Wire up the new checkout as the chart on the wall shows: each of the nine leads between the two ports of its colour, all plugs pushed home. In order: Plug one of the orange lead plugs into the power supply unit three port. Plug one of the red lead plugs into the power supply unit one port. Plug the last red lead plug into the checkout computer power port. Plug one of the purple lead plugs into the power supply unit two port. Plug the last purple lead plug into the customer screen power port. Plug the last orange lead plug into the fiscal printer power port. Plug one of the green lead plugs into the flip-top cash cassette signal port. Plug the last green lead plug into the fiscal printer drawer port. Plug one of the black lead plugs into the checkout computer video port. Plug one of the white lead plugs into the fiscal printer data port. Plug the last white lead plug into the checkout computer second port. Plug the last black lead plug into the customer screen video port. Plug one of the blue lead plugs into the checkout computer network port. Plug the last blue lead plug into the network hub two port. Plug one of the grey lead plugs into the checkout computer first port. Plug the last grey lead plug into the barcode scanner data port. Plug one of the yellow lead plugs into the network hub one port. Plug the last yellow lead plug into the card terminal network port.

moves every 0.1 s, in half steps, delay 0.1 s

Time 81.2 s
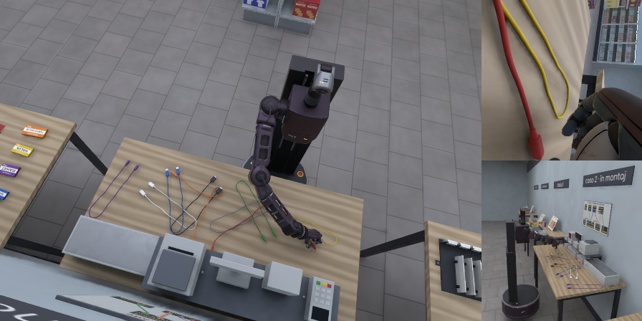C564 R607849304535570437587500549015t514520590i514559591m506536562r492533555l482532550e538794370

R501514502
hold
hold
Rt501505500i501495500
hold
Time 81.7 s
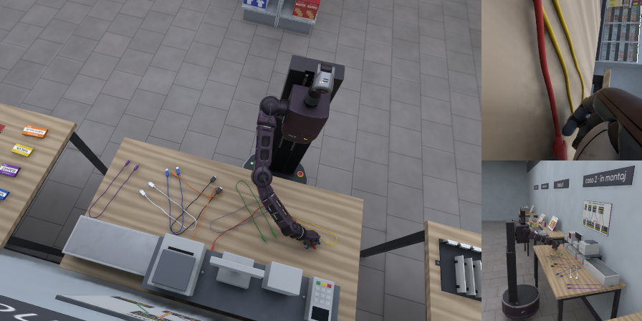C564 R607853305535570437587501549015t514520590i514559591m506536562r492533555l482532550e539795370

Rt500504500
Rt500502500i500495500
Rt500501500i500495500
Rt500502500i500495500
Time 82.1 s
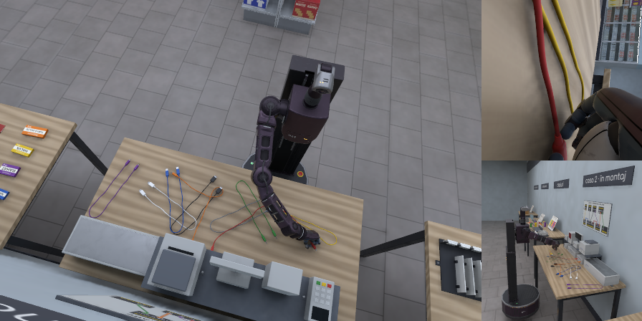C564 R607853305534570437587501549007t515525591i515553592m506536562r492533555l482532550e539795370

Rt500503500i501495500
Rt500503500i501495500
Rt500499500i500499500
Rt501508496i502492495m500500499r500500499l500501499
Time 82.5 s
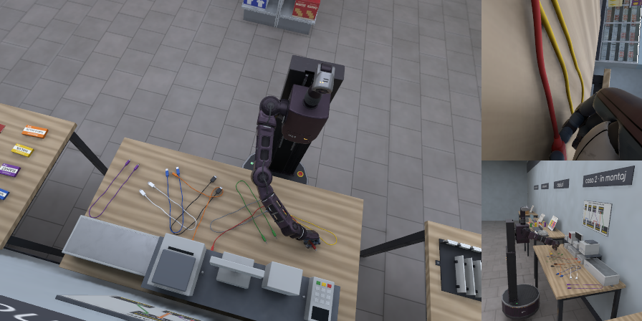C564 R607852305534570437587501549003t515526591i516548592m506536562r492533555l482532550e539795370

Rt502517490i503484488m500500497r500500498l500500498
Rt503524484i505479482r500500497
Ri504480483m500500497l501500498
Rt504524484i505478482m500500497r500500498l501500498
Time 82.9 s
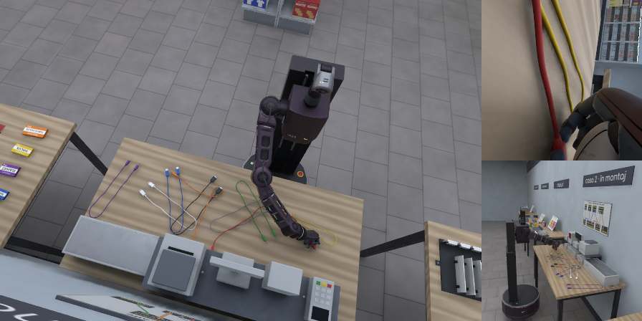C564 R607853304534570437587501549002t514527590i516548592m506536559r492533553l482533548e539795370

R501494502r500500498
R502472504497500499500m500500497r500500498l500500498
R501442506497502497500i506477481r500500498l500500498
R495412513494504496500
